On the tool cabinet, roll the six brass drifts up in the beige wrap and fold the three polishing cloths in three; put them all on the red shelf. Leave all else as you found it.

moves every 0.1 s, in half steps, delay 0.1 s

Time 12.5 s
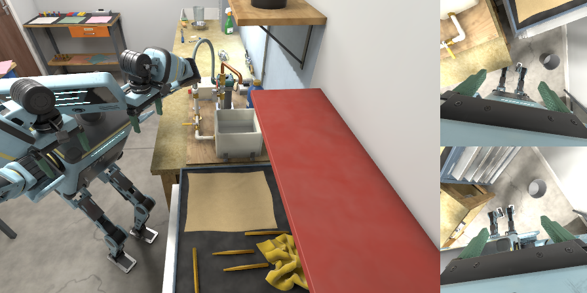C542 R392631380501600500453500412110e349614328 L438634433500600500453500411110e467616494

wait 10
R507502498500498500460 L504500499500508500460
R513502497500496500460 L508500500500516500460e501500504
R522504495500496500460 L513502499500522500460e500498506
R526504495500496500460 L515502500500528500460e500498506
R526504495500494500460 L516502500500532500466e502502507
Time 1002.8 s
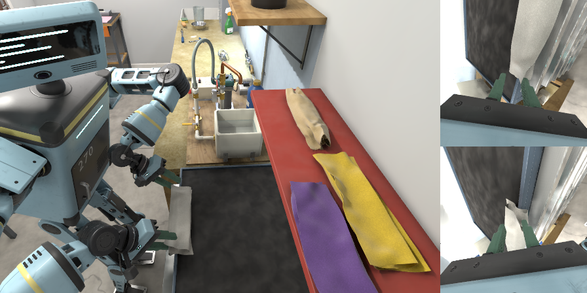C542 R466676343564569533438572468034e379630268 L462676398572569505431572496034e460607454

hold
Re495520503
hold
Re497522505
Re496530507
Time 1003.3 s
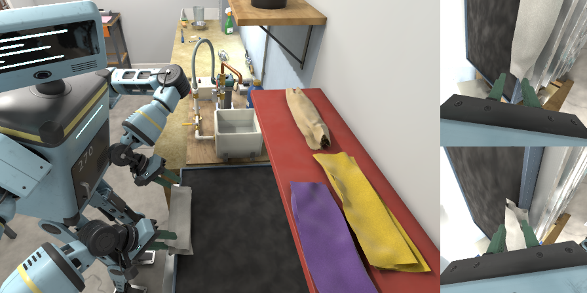C542 R466676343564569533438572469034e378635268 L462676397572569505431572495034e460607454

hold
Re496526507
Re494536509
Re495538511
Re494540513
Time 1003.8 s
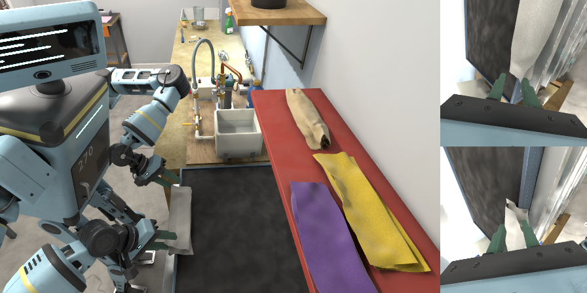C542 R466676343564569533438572469034e376643270 L462676397572569505431572495034e460607454

Re493546517
R500500500e495550519
Re496554524
Re495558526
R502498501498500499500e498560531
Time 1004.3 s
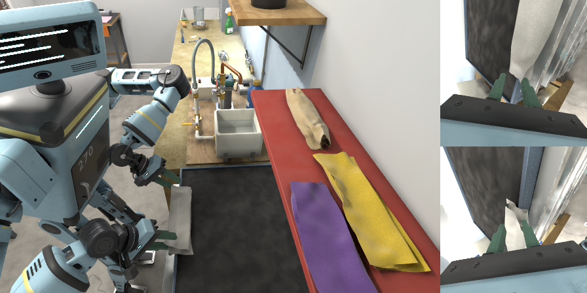C542 R466676343564569533438572469034e374657275 L462676397572569505431572495034e460607454

Re499564537
R500500500501500498500e493558535
R496502499503496495500e478532519 L496500501
R492498498505492489500 L490496499501500498500e495488488
R488492499508490484500 L486494496499500496500e492484483
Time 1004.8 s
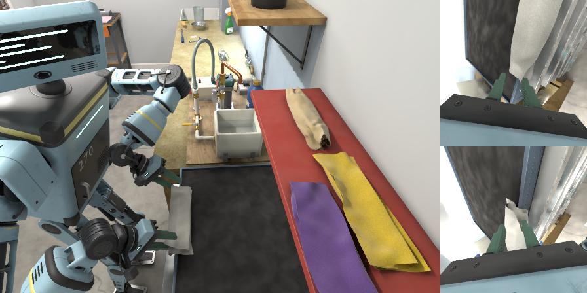C542 R465676343565567535441574468034e370667281 L462675398572569505431572495034e460605453

R484494500511488482500 L484496498500500494500
R482494497513488481500 L484496500502502494500
R482494497514490479500 L484498498502502494500
R482498497514494479500 L482500497500502494500
R482502497513496481500 L484502498500502494500
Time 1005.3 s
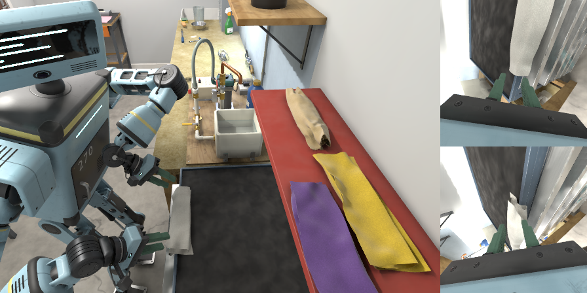C542 R461674342572550548458587472034e352666283 L457674397576565504435576496034e458605449

R484506498511500482500 L484506498500504494500
R486508496511504482500 L486510496502504494500
R486510496510504484500 L488510497502502494500
R485510496510504484500 L486510496500502494500
R486510498510508484500 L488512497499502496500
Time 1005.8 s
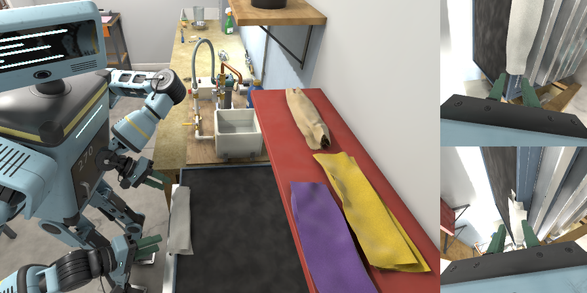C542 R457676341579532552473595482034e339668289 L453676396580560502440580498034e456607443

R490514499510514486500 L490512497499502496500
R495516503507518487500 L494514498501500496500
R499516504504522491500 L496518499501500496500
R499514504502522492500 L498516499
R499512502502518494500 L498512499501500498500
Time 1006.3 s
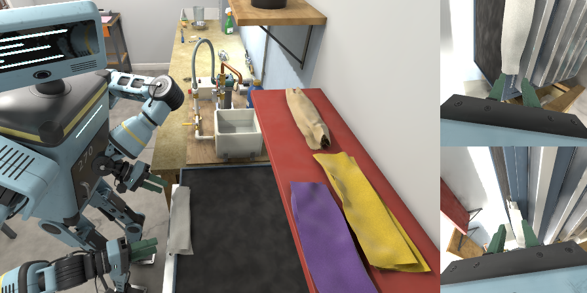C542 R455680341590519540483598492034e329679307 L451681395582557501443582499034e455610440

R498510501503512497500 L498510499501500498500
R499506502503508497500 L499508498e501516498
R500502500501504498500 Le503514503
R500500500
hold
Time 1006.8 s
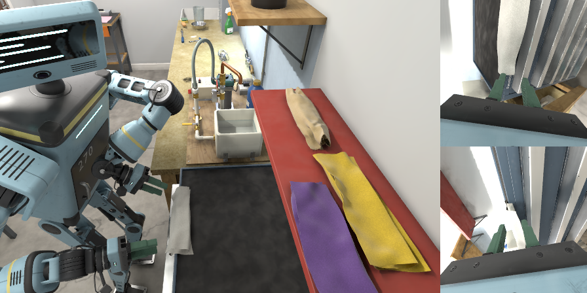C542 R454682342593516532485599495034e326682315 L451682395583556502444583499034e455613439

hold
R500502500 L500500500499500498500
R502502501500502500500 L502502501499504496500
R504504499 L503504503500506494500
R504504499 L503506503501508490500e499508498
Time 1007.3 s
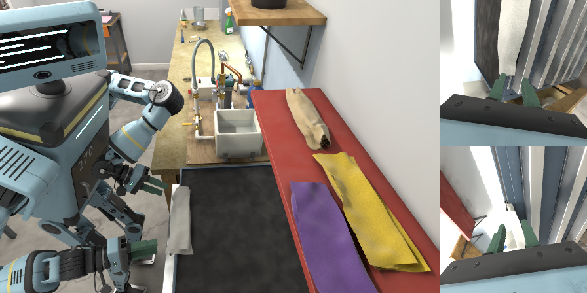C542 R455682342594516532485599495034e327683316 L452683396584554499446584500034e455613439

R504504499 L504506501499510487500e501516498
R506504500500502500500 L504506501499512487500e501522502
R506506500 L503508503499512487500e505528505
R508504500500502500500 L508504502499510487500e503522505
R509506498500502500500 L508506500499510489500e503518505
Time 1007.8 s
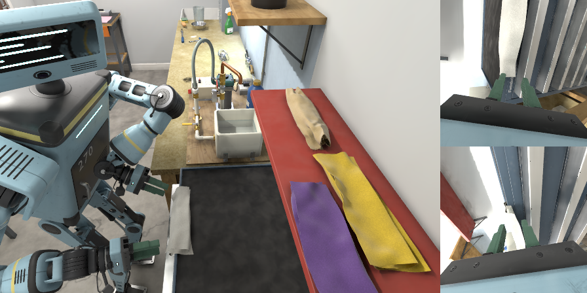C542 R456683342594516531485599495034e328685317 L453685396589544490456590504034e456619439

R511502499500502500500 L510502501500508492500e501506504
R510502501500502500500 L509502498500504494500
R510500503 L511500499499504496500
R510500501500502500500 L511500499499504496500
R512500501 L511500499499504496500
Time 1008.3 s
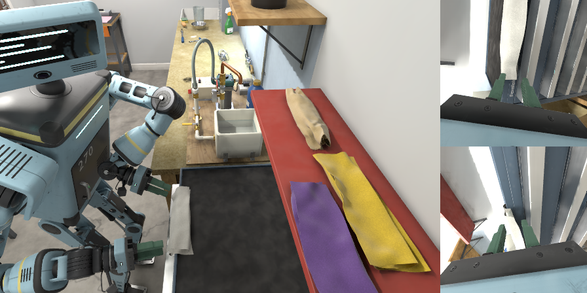C542 R459683342594515529485599495034e331688320 L456685396591538485462592506034e456619440

R512502503 L511500499
R512502503500502500500 L511500499
R510500503 L511500499
R510500503 L511500499
R512500501 L511500499
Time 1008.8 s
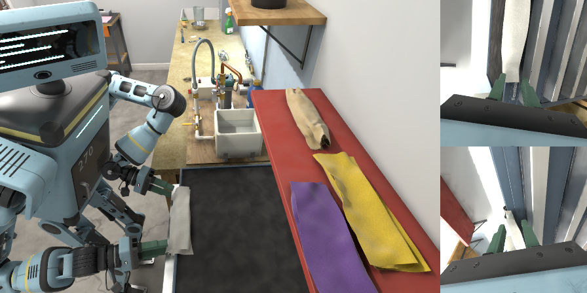C542 R462684343595515528485599496034e334691323 L459685395592537484463593506034e457618441

R512500501500502500500 L511500497
R510500503 L511500497
R507500504 L509500498
R506500502 L506500500
R504500501 L504500499
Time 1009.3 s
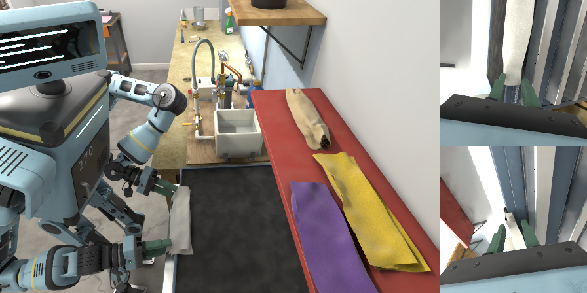C542 R465684343595515527485599496034e337693325 L461685395592537484463593506034e457617442

hold
hold
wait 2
R500498500 L498500501500502500500
R500496500 L496498501
R500494500 L494496500
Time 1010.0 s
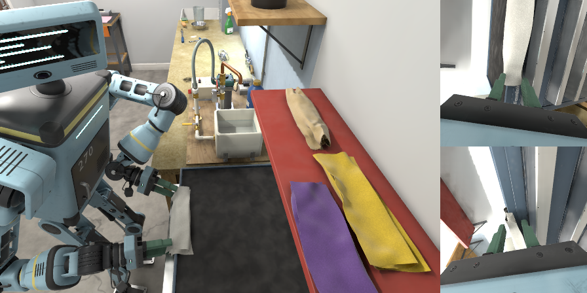C542 R465683343595515527485599496034e337693325 L461685395591537483463593506034e457617443

R500492500 L492494500
R498492499 L492494500
R498492499 L494492498
R498494499 L494492498
R498494499 L494492498
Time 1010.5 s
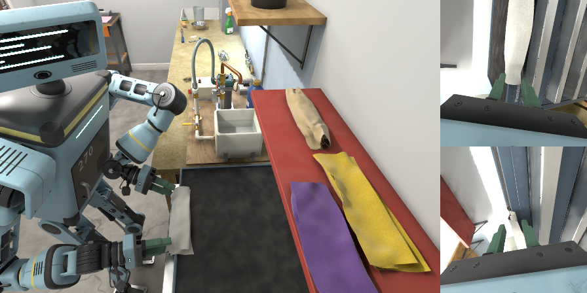C542 R465681343595515527485599496034e337693325 L459683395591537483463593506034e457616442

R498494499 L496492499
R498492499 L498490501
R500492500 L499490502
R500492500 L502490501
R502494501 L502490501
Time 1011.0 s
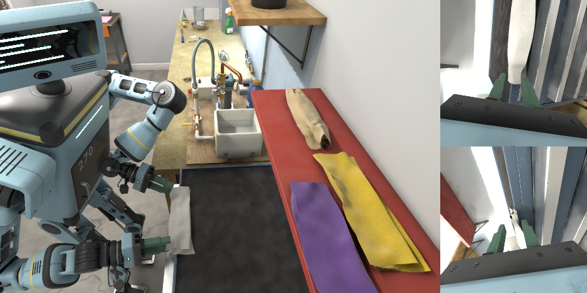C542 R464679343595515527485599496034e338693325 L459680395591537483463593506034e457615443

R502494501 L502492501
R502494501 L504494501
L502494499e499488498
R502498499 L502494499
hold
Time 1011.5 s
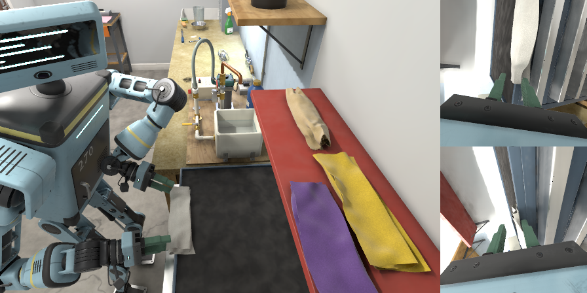C542 R465678343595515527485599496034e339694326 L459678395591537483464593506034e457612443

R500500500
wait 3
L498500501502500501514
L494502500
L490504499
L490506499
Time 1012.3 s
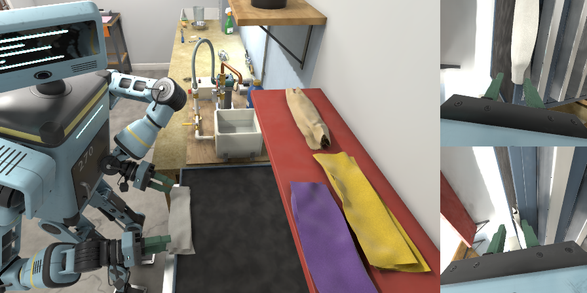C542 R465678343595515527485599496034e339694326 L458679395591537484463593507048e457613442

L490504499
L490506499
L492508500
L494510500
L496510501
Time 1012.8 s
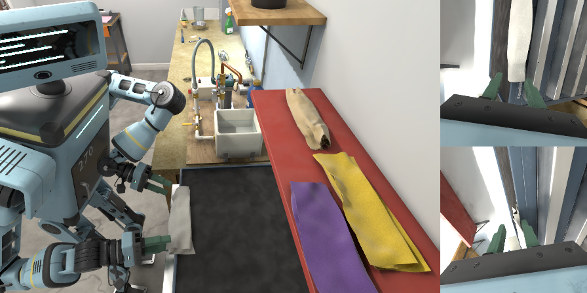C542 R465678343595515527485599496034e339694326 L456680395591537484463593507048e456616440

L498510501
L500510500
L500510500
L504510499
L509508498
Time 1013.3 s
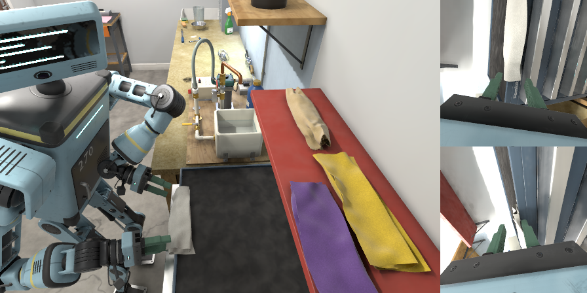C542 R465678343595515527485599496034e339694326 L455683395591537484463593507048e456618440

L509504498
L506504500
L506502500
hold
hold
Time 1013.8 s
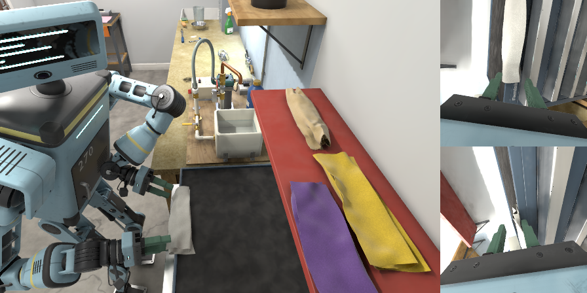C542 R465678343595515527485599496034e339694326 L458684395591537484463593507048e456618441

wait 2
L504500501
L506500500
L508500500
L508500500
L506500500
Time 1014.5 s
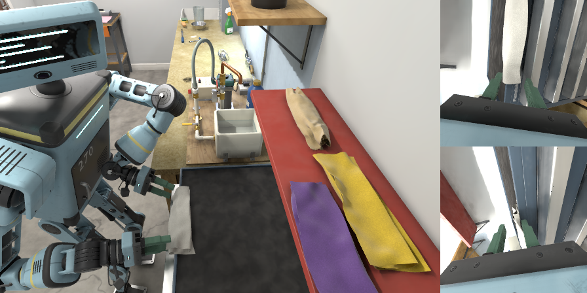C542 R465678343595515527485599496034e339694326 L459684395591537484463593507048e457617441

L506500500
L508500502
L508500502
L506500500
L506500500
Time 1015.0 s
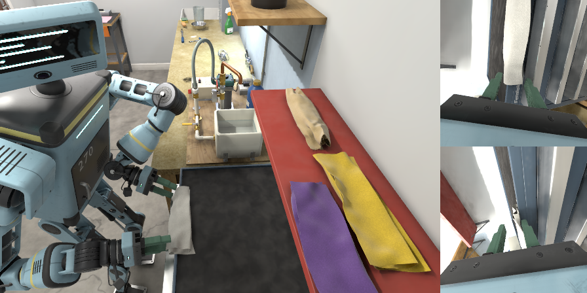C542 R465678343595515527485599496034e339694326 L461684395591537484463593507048e457616442

L506500500
L506500500
L506500500
L506500502
L508500502
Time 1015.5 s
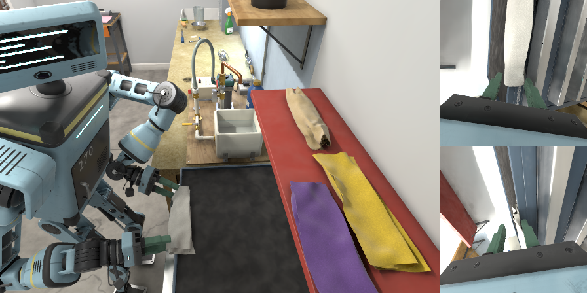C542 R465678343595515527485599496034e339694326 L462684395591537484463593507048e457616443

L508500500
L506500500
L506500500
L500500500
hold
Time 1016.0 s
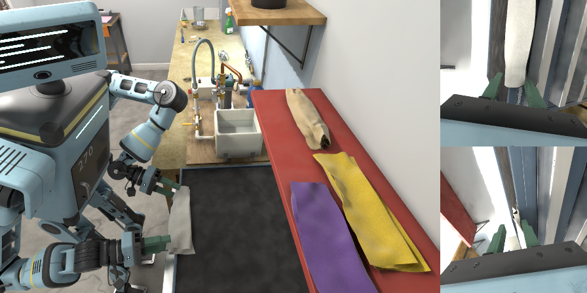C542 R465678343595515527485599496034e339694326 L464684395591538484463593507048e458615444

hold
hold
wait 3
L502498501
L500498500500498500500
L500496500
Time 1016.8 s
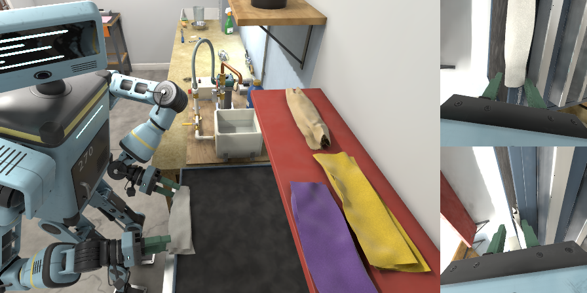C542 R465678343595515527485599496034e339694326 L463684395591538484463593507048e458616444

L498494499
L496494499
L494494500
L494494500
L494494498
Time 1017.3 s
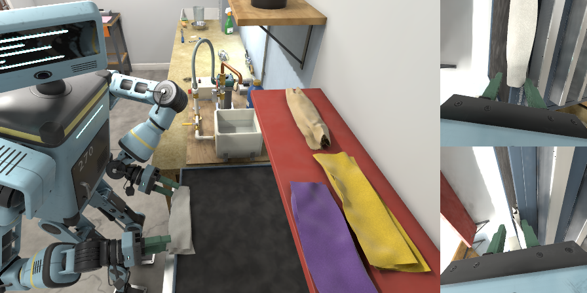C542 R465678343595515527485599496034e339694326 L462682395591538484463593507048e458615444

L494494498
L496494501
L496494501
L496494499
L496494499
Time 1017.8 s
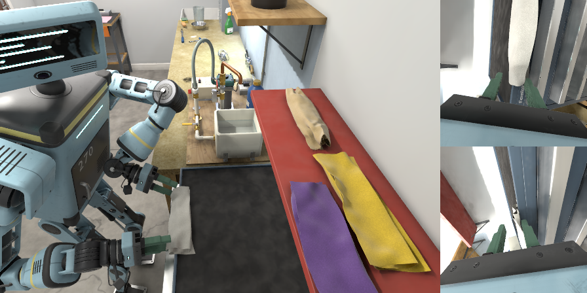C542 R465678343595515527485599496034e339694326 L461681395591538484463593507048e457615444

L496494499
hold
L498498499
hold
hold
L492502500
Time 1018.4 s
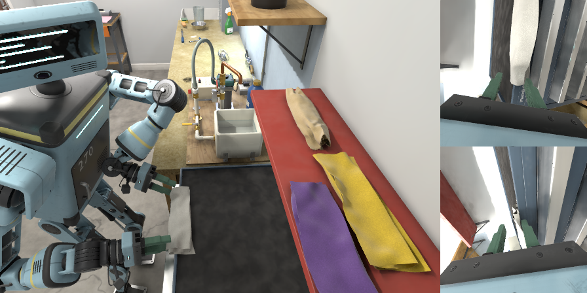C542 R465678343595515527485599496034e339694326 L460680395591538484463593507048e457614443

L484502500
L478500498499500502500
L476494498499498504500
L482484499500496508500
L492474500502494509500
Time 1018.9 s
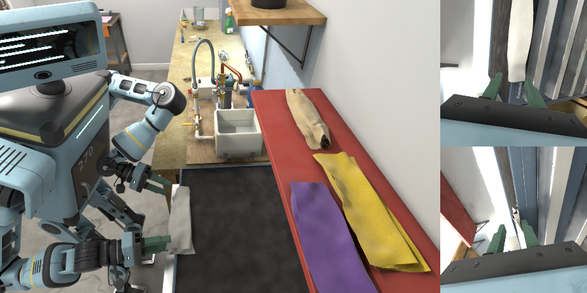C542 R465678343595515527485599496034e339694326 L455678394590541486460591506048e457616442

L500470500502492509500
L506472500501492511500e503476513
L516476500501494511500e499460512
L523480500502494509500e500454515
L527482499500494506500e503466519
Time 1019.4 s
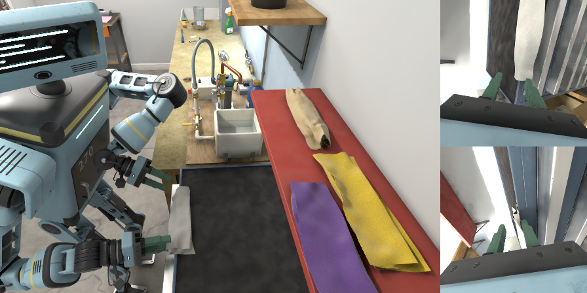C542 R465678343595515527485599496034e339694326 L457671394587549492451587504048e457607446

L529484499500496506500e504478524
L529486499500496508500
L531490500500496508500
L531496500500496506500
L533500500500496506500
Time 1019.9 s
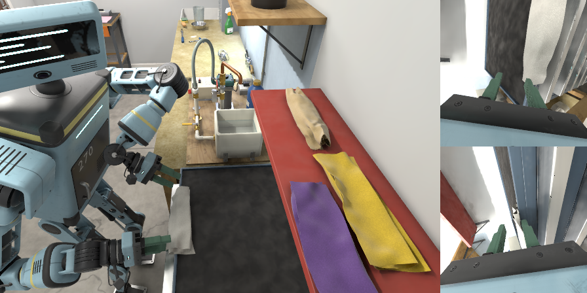C542 R465678343595515527485599496034e339694326 L466668394584555496445584502048e459604453

L533506500500496506500
L533508500500498506500
L531508500500498506500
L529510501500498506500
L520516501
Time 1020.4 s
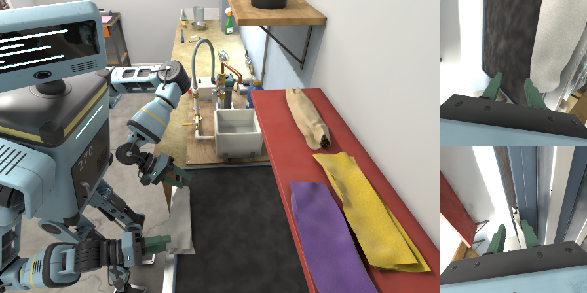C542 R465678343595515527485599496034e339694326 L474670394580560498440580501048e460605458

L514520502499500502500
L508518500499500502500
L506512500
hold
hold
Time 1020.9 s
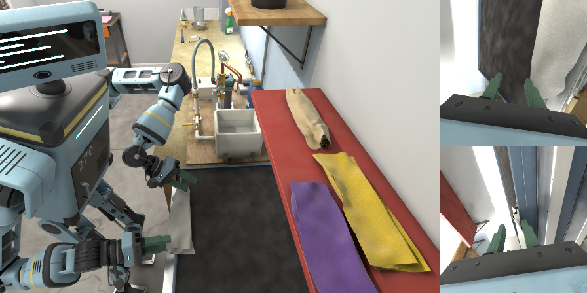C542 R465678343595515527485599496034e339694326 L477674394579561498439579501048e461607458

L498500499499500502500
hold
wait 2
L500502500
L500504500e498496493
L500504500
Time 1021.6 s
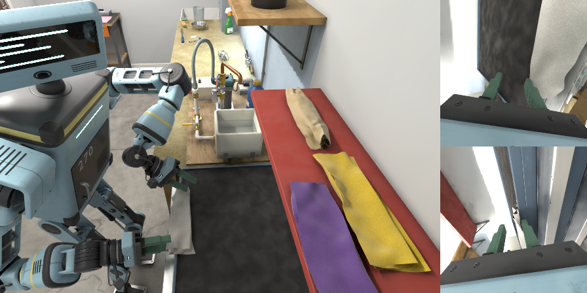C542 R465678343595515527485599496034e339694326 L477674394579561498439579501048e461607458

L500504500
L500504500
L500504500
L500504500
L500506500
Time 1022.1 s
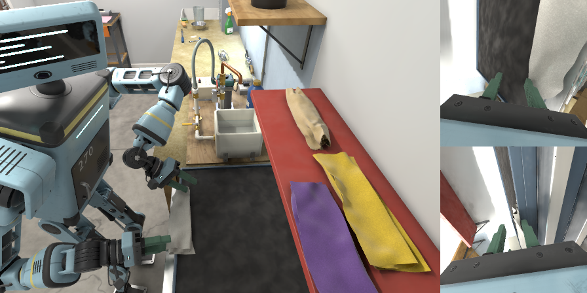C542 R465678343595515527485599496034e339694326 L477675394579561498439579501048e461607458

hold
L500504500
L500504500
L500506500
L500506500
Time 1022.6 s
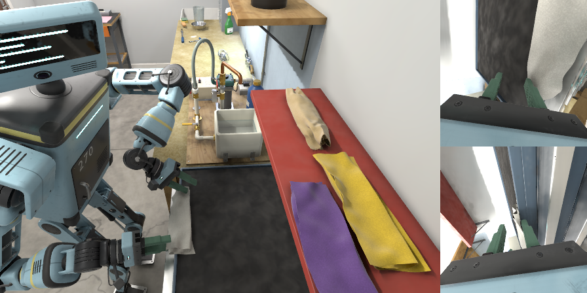C542 R465678343595515527485599496034e339694326 L477677394579561498439579501048e461608458

hold
L500504500
L500506500
L500506500
L500504500
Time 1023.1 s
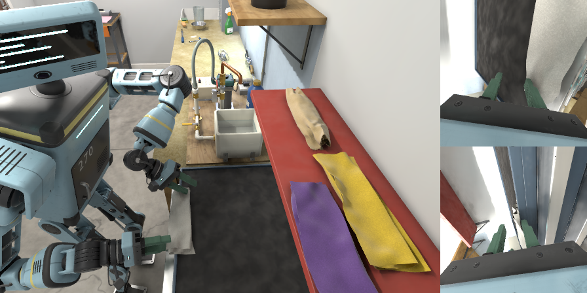C542 R465678343595515527485599496034e339694326 L477678394579561498439579501048e461609457

L500506500
L500500500
hold
hold
hold
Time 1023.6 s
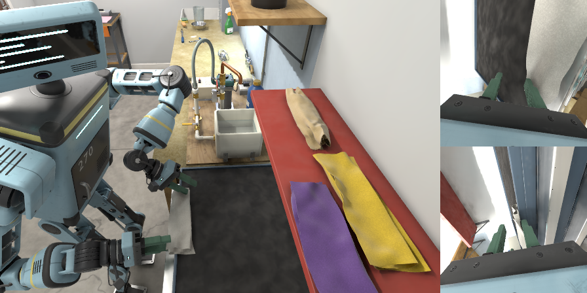C542 R465678343595515527485599496034e339694326 L477678394579561498439579501047e461609457

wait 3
L502500501
L504500501
L506502502
L508502500
L508502500
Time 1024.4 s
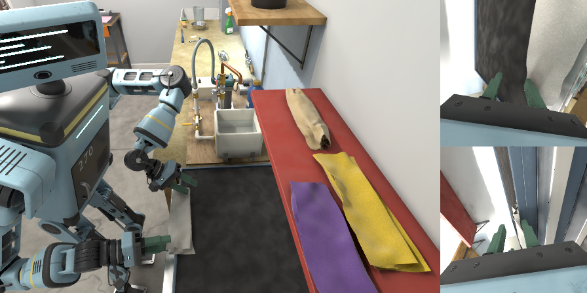C542 R465678343595515527485599496034e339694326 L477678394579561498439579501047e461609458

L506502500
L506500500
L506502500
L506502500
L506502502
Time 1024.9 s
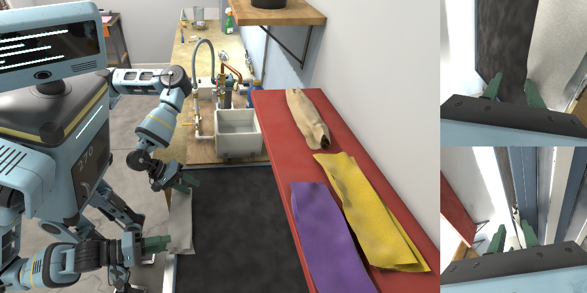C542 R465678343595515527485599496034e339694326 L479678394579561498439579501047e461609458

L506502502
hold
hold
hold
L500492500500500500503
L498484499502500501503
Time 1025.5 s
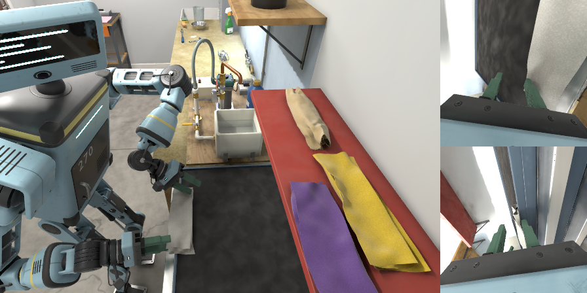C542 R465678343595515527485599496034e339694326 L480678395579562498438579501047e461609459

L494476498502500499496
L488474499
L480476499499502496500
L475480502499502496500
L469484500499502496500
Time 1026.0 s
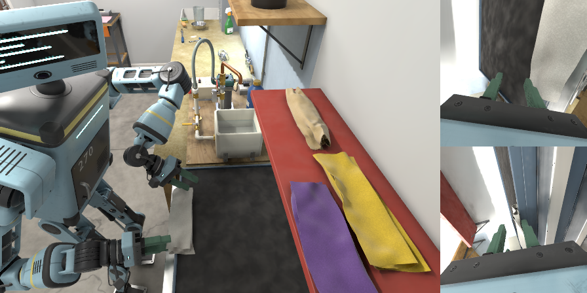C542 R465678343595515527485599496034e339694326 L476672394580560498440580502046e461605458

L469486500500502494500
L467492500500502494500
L467498500500502494500
L467502500500502494500e493498473
L467504500500502492500
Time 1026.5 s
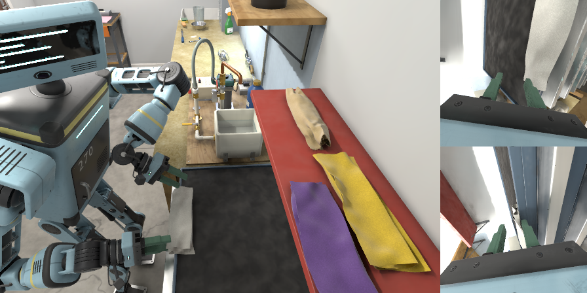C542 R465678343595515527485599496034e339694326 L468670394583555496445583502046e459605453

L467504500500502492500
L467508501500502494500
L470512502500504494500
L475520502500504494500
L484526500500504492500
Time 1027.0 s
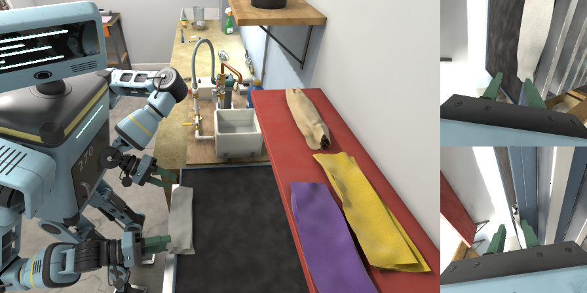C542 R465678343595515527485599496034e339694326 L459672395587550493451587504046e458608446

L490530499500504492500
L496532501500502494500
L498532501500502494500
L504528501
L511522499
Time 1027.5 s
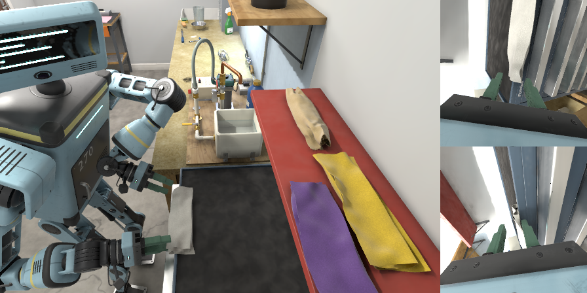C542 R465678343595515527485599496034e339694326 L457680395590543491457590505046e456614441

L513516499
L508512500
hold
hold
hold
